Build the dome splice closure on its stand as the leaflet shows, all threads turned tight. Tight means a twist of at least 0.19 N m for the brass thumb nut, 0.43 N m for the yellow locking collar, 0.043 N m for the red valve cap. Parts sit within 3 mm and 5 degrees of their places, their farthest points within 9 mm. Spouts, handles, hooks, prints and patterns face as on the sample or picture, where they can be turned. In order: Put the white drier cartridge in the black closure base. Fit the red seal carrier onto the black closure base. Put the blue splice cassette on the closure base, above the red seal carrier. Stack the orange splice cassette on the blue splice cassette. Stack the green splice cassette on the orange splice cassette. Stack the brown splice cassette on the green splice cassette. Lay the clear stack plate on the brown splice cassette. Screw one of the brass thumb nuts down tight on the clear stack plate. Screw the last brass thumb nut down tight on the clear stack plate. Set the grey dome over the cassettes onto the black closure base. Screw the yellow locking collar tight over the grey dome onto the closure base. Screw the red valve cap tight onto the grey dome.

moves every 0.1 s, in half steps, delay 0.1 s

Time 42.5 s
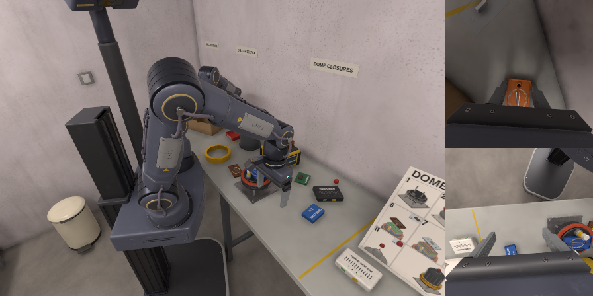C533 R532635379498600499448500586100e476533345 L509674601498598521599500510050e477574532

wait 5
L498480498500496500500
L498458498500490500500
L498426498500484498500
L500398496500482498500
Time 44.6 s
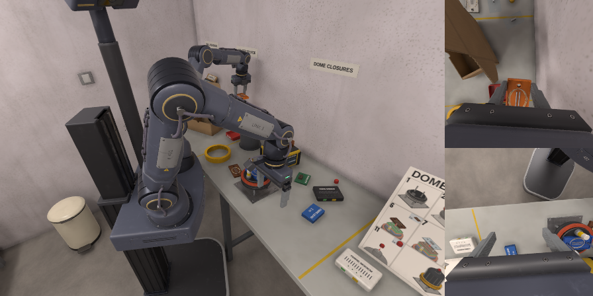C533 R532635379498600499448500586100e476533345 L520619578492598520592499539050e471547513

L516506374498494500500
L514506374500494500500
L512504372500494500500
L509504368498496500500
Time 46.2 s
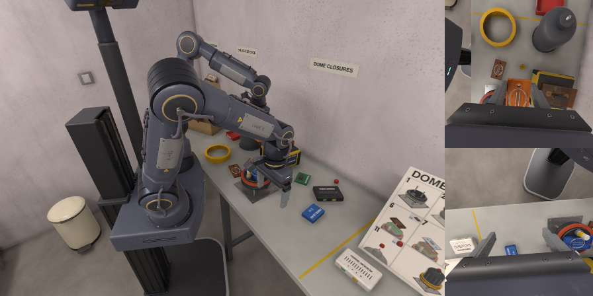C533 R532635378498600499448500586100e476533345 L526626466490598519586499551050e467531479

L482524381498498500500
L483530389
L486538419
L490540455
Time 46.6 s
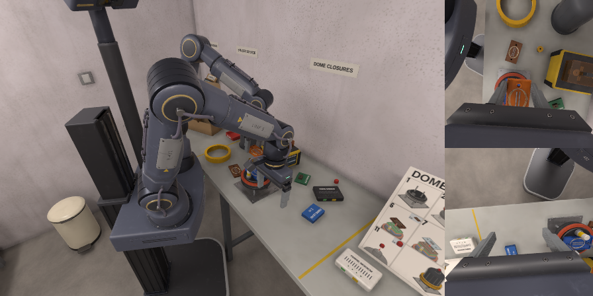C533 R532635378498600499448500586100e476533345 L523632441490598518586500552050e472532468

L494532482
L498520496
L498508502
hold
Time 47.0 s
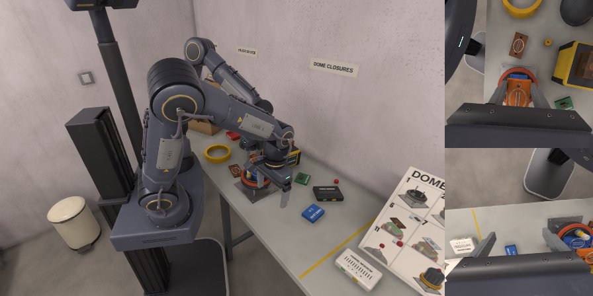C533 R532635378498600499448500586100e476533345 L522638437489598518586500552050e476534463

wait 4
L498500502
hold
hold
L498498502
hold
hold
hold
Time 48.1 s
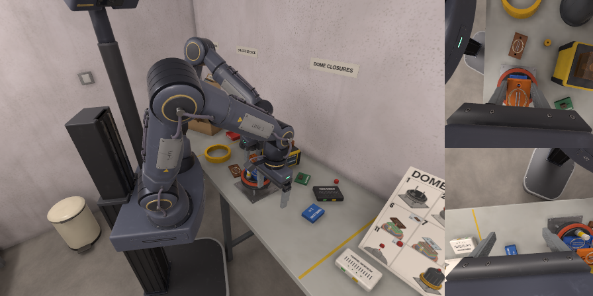C533 R532635378498600499448500586100e476533345 L522638438489598518586500552050e476534463

L498500500
L498504500
L496508500
L496508500
L498508500
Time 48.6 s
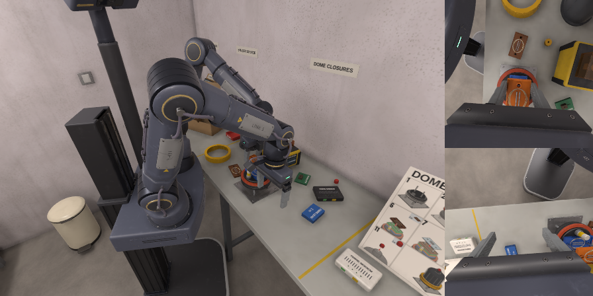C533 R532635378498600499448500586100e476533345 L522640438489598518586500552050e477534463

hold
hold
hold
L498500500500502500500
hold
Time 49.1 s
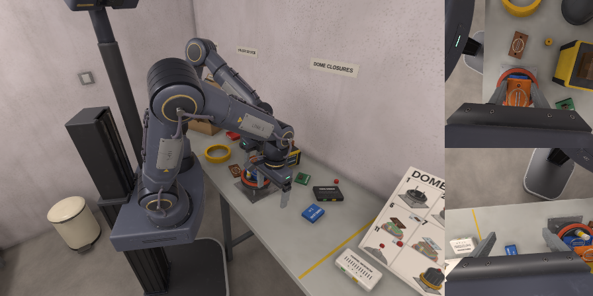C533 R532635378498600499448500586100e476533345 L522641438490598518586500552050e477535462

L496500500
L496504500
L498506500
L498508500
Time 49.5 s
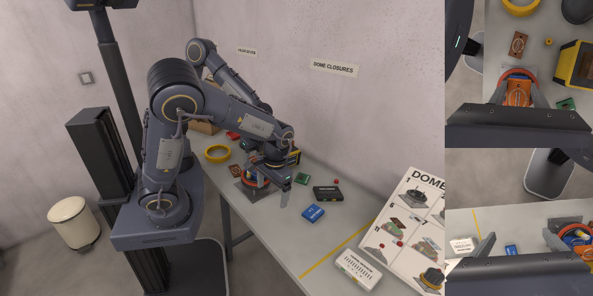C533 R532635378498600499448500586100e476533345 L522641438490598518586500551050e478535462

L498508500
L498506500
L498504502
hold
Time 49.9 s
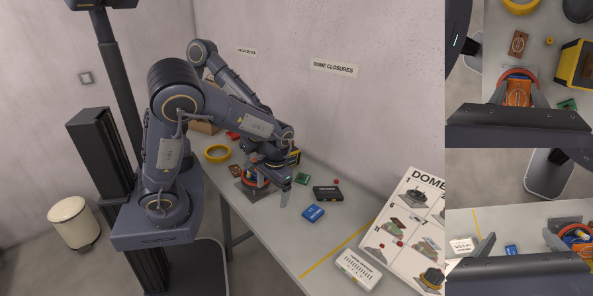C533 R532635378498600499448500586100e476533345 L522643437490598518586500551050e478536462

hold
L498496502500500502500
L498488502
hold
hold
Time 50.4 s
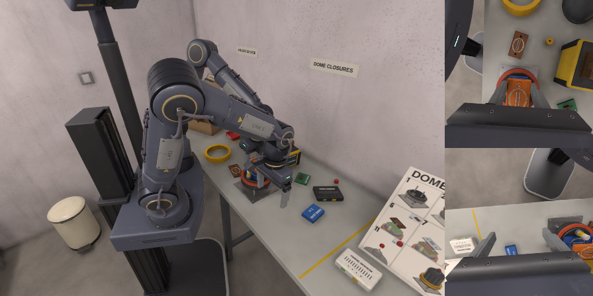C533 R532635378498600499448500586100e476533345 L522642438489598518586501551050e478536462

hold
hold
L498516502
L498534502
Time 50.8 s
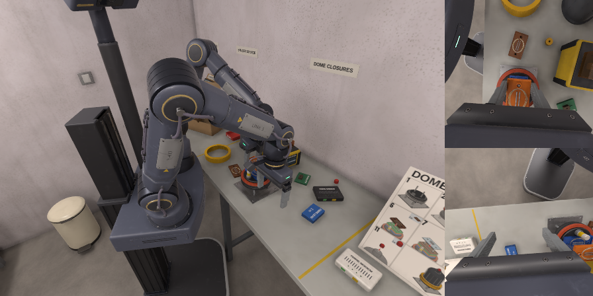C533 R532635378498600499448500586100e476533345 L522642438489598518586500551050e478535462

L498540500
L498538500
L498526502
L498514502
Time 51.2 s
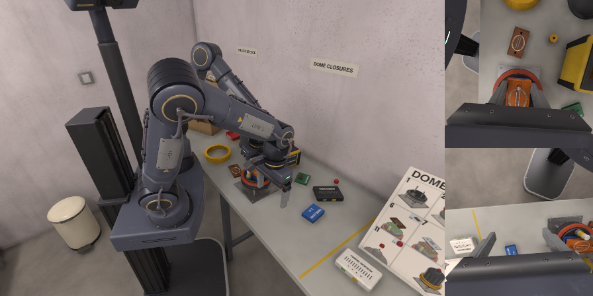C533 R532635378498600499448500586100e476533345 L522650438488598518586501551050e482538459

L498504500
hold
hold
L498500500
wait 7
L498498500500500500510
hold
hold
hold
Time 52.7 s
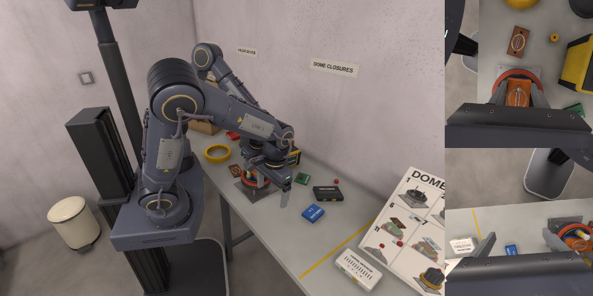C533 R532635378498600499448500586100e476533345 L522651438489598518586500551050e483539459

hold
hold
L498496502
L498480502
L498462500
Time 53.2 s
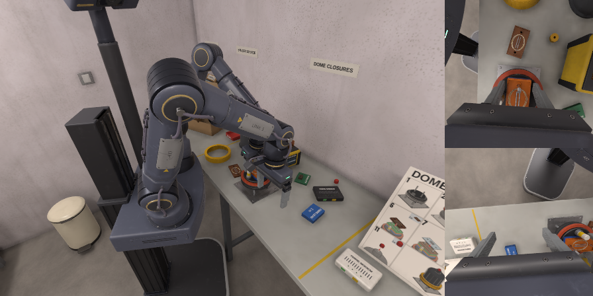C533 R532635378498600499448500586100e476533345 L522651438489598518586500551060e483539459

L498440500
L499426510
L507430533
L516440559498500498500
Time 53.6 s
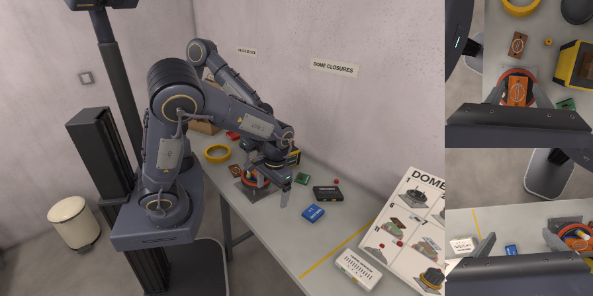C533 R532635378498600499448500586100e476533345 L522639438489598518586500551060e477535463

L524450584496500496500
L530452600494500497500
L530452604494500497500
L530454602496500496500
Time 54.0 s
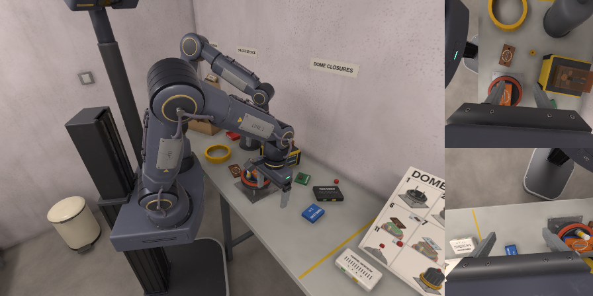C533 R532635378498600499448500586100e476533345 L528627455491598515586500551060e471532475

L530452604496500496500
L530454600496500496500
L527454594496500496500
L524458584
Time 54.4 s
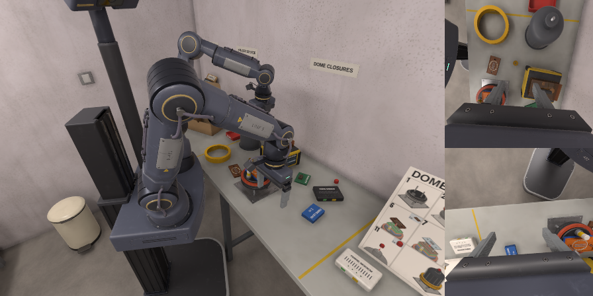C533 R532635378498600499448500586100e476533345 L535617477493599511586500551060e466531484

L518468561
L510480537500500500500
L504488518
hold
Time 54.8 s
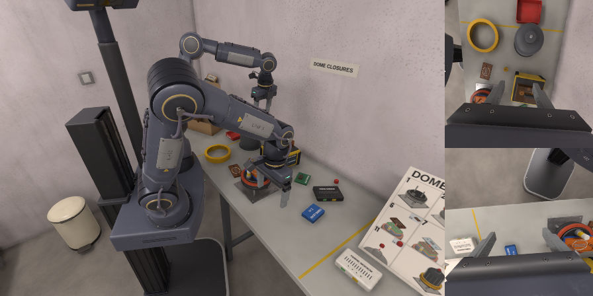C533 R532635378498600499448500586100e476533345 L539610491494599509586501551060e467532487

hold
hold
hold
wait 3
B500499501
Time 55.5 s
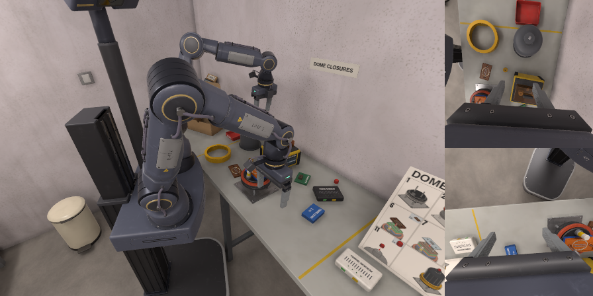C533 R532635378498600499448500586100e476533345 L540610491494599509586501551060e467533488

B502493510
B505482524
B508471540
B510461553
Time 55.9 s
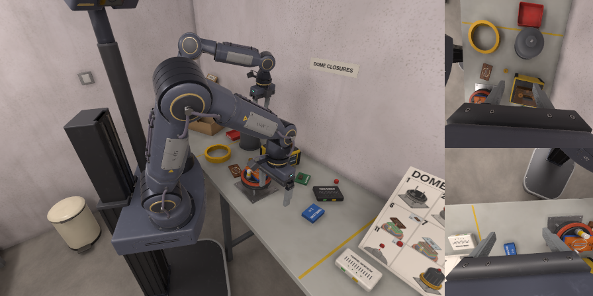C533 R535635379499600499444500583100e480533344 L537610493493599509583501555060e466533486

B513454562
B514450568
B515449570
B514451567
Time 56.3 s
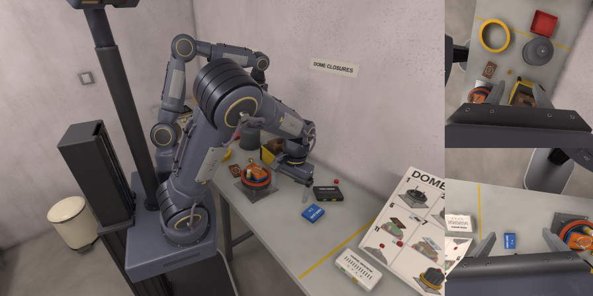C533 R549635381499600499429500571100e500533336 L529610492492599508571501570060e460533473

B513455562
B511463552
B508473538
B504484522
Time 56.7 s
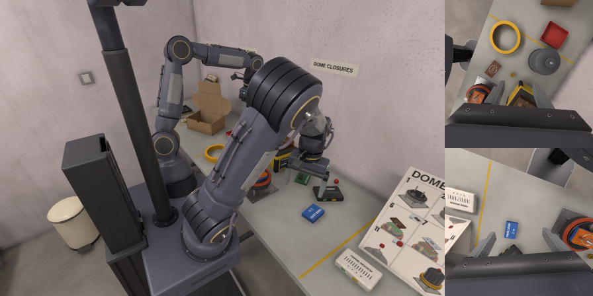C533 R560635385499600499418500558100e521533333 L522610492490599506558500581060e457533460

hold
hold
hold
hold
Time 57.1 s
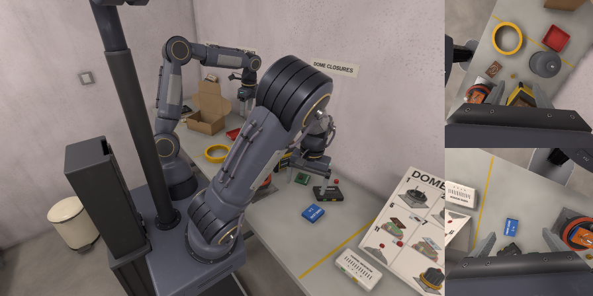C533 R561635386499600498417500556100e525532333 L520610492491599506556500583060e456532457

hold
hold
hold
R506504481500500500504
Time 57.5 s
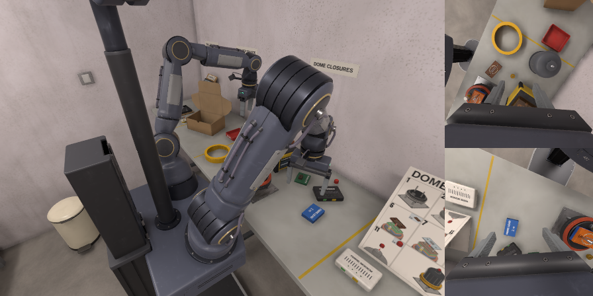C533 R562635386499600498417500556100e525533333 L521610492490599506556501583060e457533458

R518510458500498500500
R531516431500492500500
R543520409500488500500
R548522399500484500500
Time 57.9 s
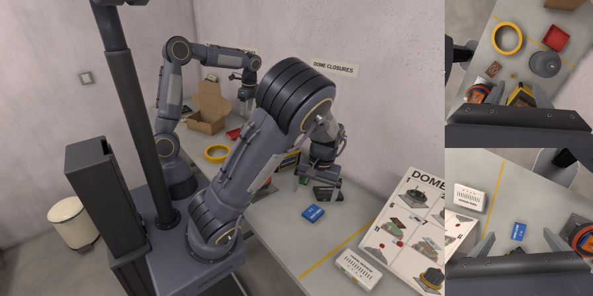C533 R567638375499600498415500552104e525533330 L521610492490599506556501583060e457533457

R552524390500480498500
R551524388500478498500
R553524388500478498500
R552522392500476500500
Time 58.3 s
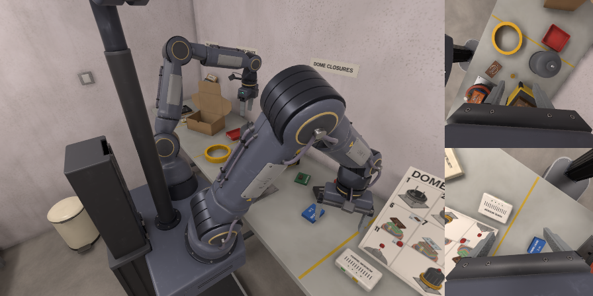C533 R578643351499600499408500539104e526534323 L521610492490599506556501583060e457533458

R552522392500476500500
R552522390500474498500
R552522390500474498500
R553522388500474500500
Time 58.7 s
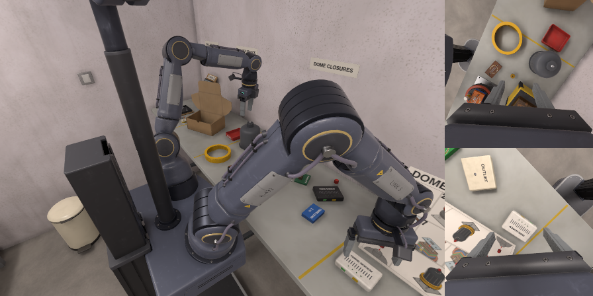C533 R590649328500600499402500521104e530538318 L521610492490599506556501583060e457533458

R552520392500474500500
R552522390500474498500
R552522390500474498500
R552522390500476498500
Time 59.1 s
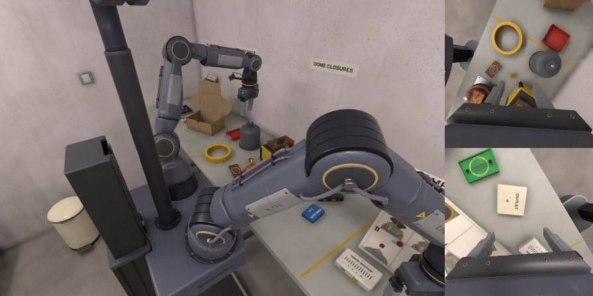C533 R602654304500600500400500503104e538546311 L521610492490599506556501583060e457533458

R554522390500478498500
R550522395500482500500
R548524397500484500500
R543530409500488498500
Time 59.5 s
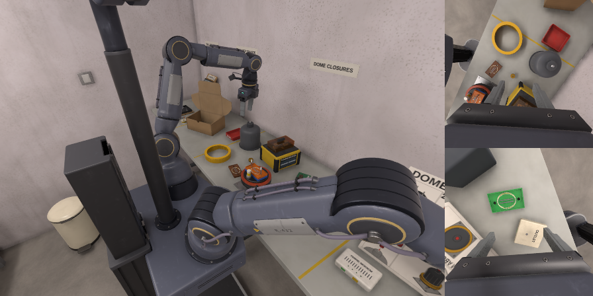C533 R614660277499600501401499486104e549564299 L521610492490599506556500583060e457533458

R535536426500492498500
R520536458
R509532485
R500516498
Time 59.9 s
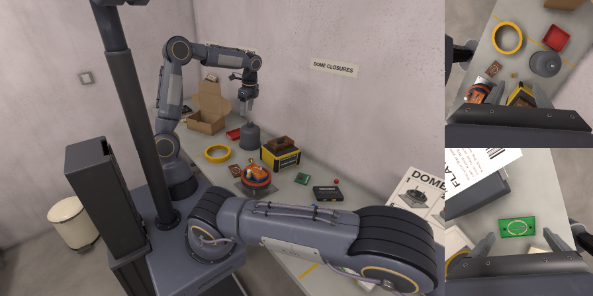C533 R619667267499600501402500482104e553576295 L521610492490599506556500583060e457533458

R498504500498500498500
hold
hold
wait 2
R496496502
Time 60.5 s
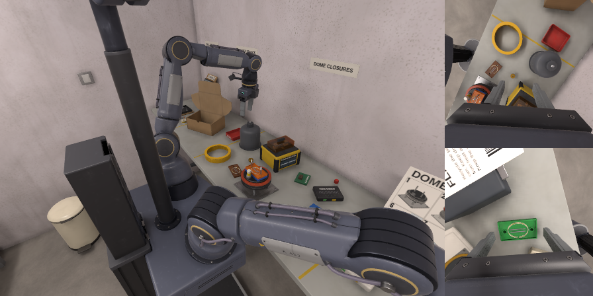C533 R620669266500600500402500482104e554577295 L521610492490599506556500583060e457533458

R496494504
hold
hold
R496498500
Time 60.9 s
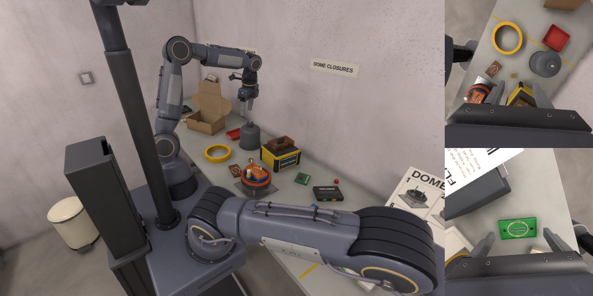C533 R619669267500600500402500482104e554577295 L521610492490599506556500583060e457533458

hold
R498502498
R502512496
R502522498
R500524500
R498518500
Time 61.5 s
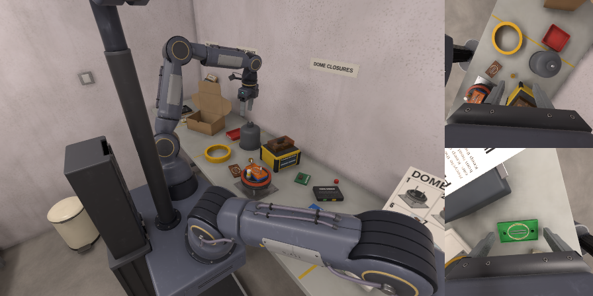C533 R620671266500600500402500482104e555579295 L521610492490599506556500583060e457533458

R498508500
hold
hold
R496498500500498500460
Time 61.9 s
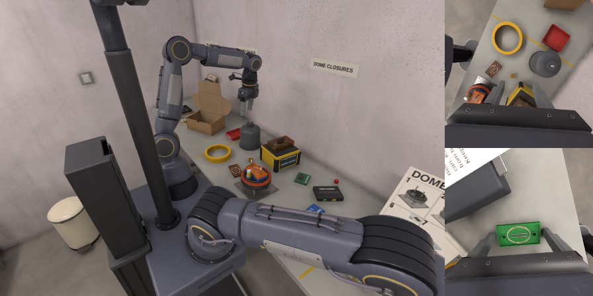C533 R620674266500600500402500482104e555581295 L521610492490599506556500583060e457533458

R496498500500498500460
R498496500500500500460
hold
R498498502500500500460
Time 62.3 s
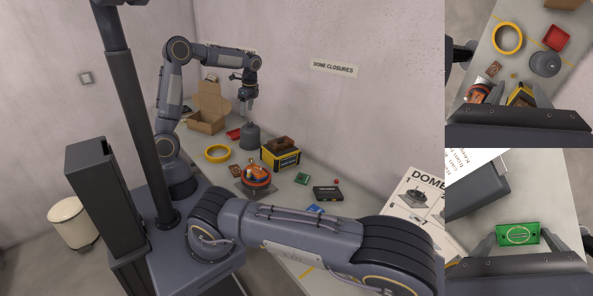C533 R620674266500600500402500481093e555581294 L521610492490599506556500583060e457533458

R496498502500500500490
R496498502500500500490
R498498500500500500490
hold
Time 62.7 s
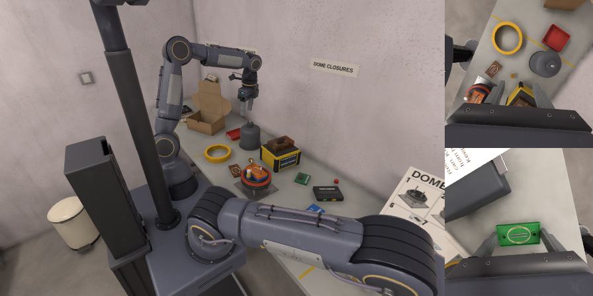C533 R620674266500600500402500481089e555581295 L521610492490599506556500583060e457533458

hold
hold
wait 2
R496480502
R493460507500502500500
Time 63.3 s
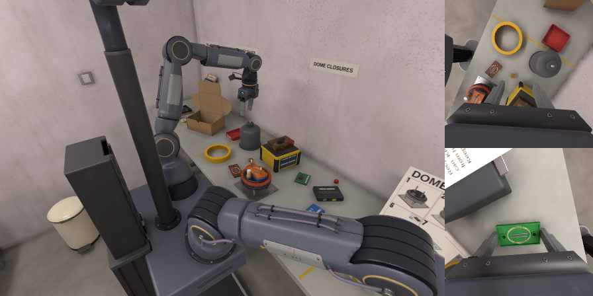C533 R620674266500600500402500481089e555581295 L521610492490599506556500583060e457533458

R480438526500506500500
R465424550500510500500
R447428576500514500500
R437442595500518500500
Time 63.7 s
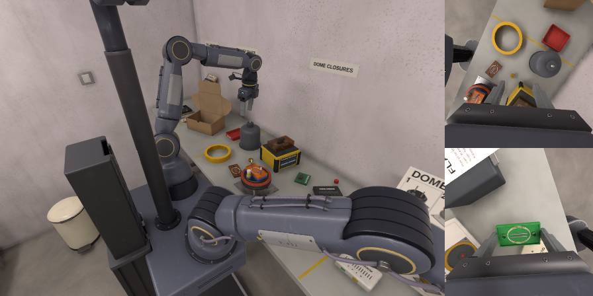C533 R615661274500600500401500487089e551569297 L521610492490599506556500583060e457532458

R434456601500520500500
R434464607502522500500
R434468607502524502500
R434470609500526502500
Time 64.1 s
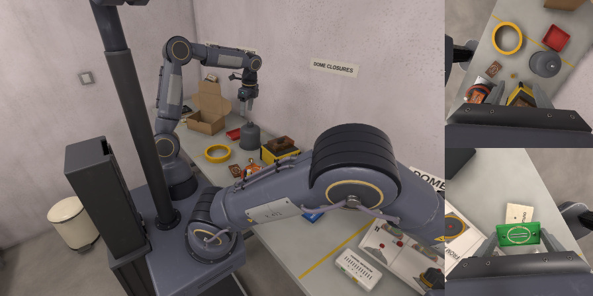C533 R600651299501600500400501505089e536546309 L521610492490599506556501583060e457533457

R437470611500526502500
R437472611500526500500
R437472611502528500500
R437474611502530500500
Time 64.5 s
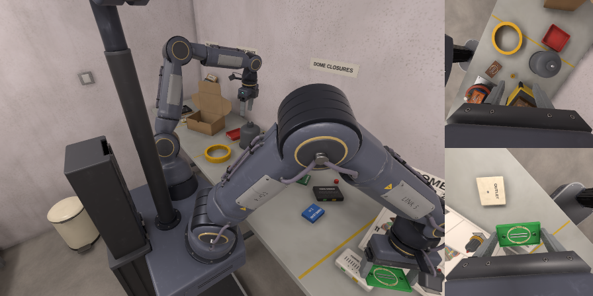C533 R586645323501600500403501525089e526536315 L521610492490599506556501583060e457533458

R437474611502530502500
R438476611500528502500
R437476611500530502500
R436478609502530500500
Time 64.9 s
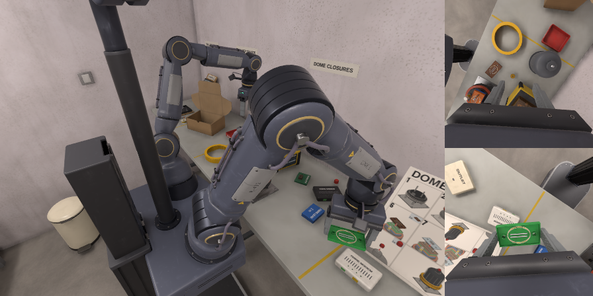C533 R575640345500600500410500543089e520533318 L521610492490599506556501583060e457533458

R437480611502528500500
R437482611500528502500
R436484609500528502500
R437484611502528500500
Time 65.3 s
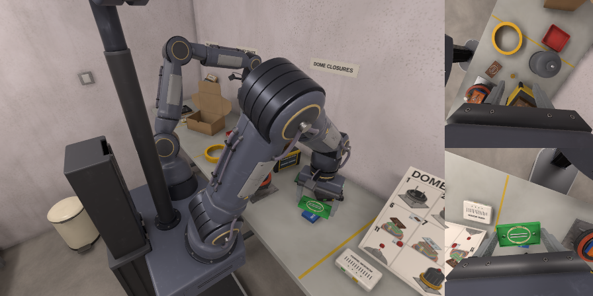C533 R561636369500600499421500561089e518531322 L521610492490599506556501583060e457533458

R437484611502526500500
R435486613502526500500
R433488613502524500500
R434490607502522502500
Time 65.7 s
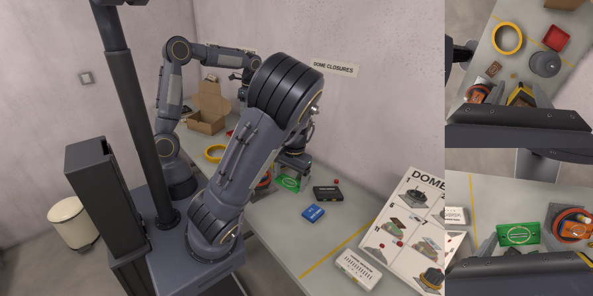C533 R548633393501600500434501575089e522531332 L521610492490599506556501583060e457533457

R435492611502520502500
R437494611500518500500
R438500605500514500500e511516587
R443506594502510500500
